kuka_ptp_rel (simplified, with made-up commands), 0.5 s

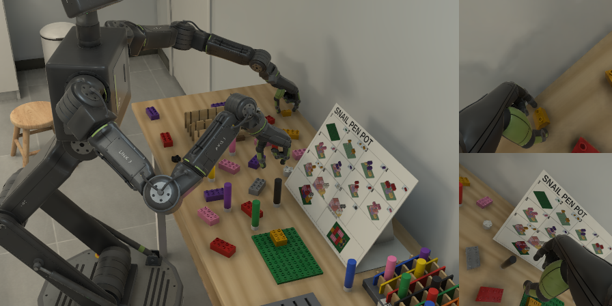R joints 53 32 -33 103 46 -92 18, 546 -164 181, 1 -1 -100, 93 37 0, 26, tips 15 19 124, 15 76 126, 6 44 74, -10 40 66, -21 39 59. L joints 64 55 -75 70 55 -47 40, 608 430 24, 0 -1 -100, -97 -26 0, 27, tips 15 -17 125, 15 -76 125, 6 -44 74, -10 -40 66, -22 -39 60. Torso joints 366. Base. Camera 484 -1619 1143, -3 84 -54, 100 5 2

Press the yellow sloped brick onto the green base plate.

R: GRIP(25.9)
L: PTP_REL {A1 0.17, A2 -0.15, A3 -0.13, A4 0.21, A5 -0.39, A6 -0.61, A7 0.24}
L: GRIP(16.9)
L: SET_thumb({thumb_x 0.2, thumb_y -7.0, thumb_z -1.0})
L: SET_index({index_x -0.1, index_y 7.1, index_z -0.1})
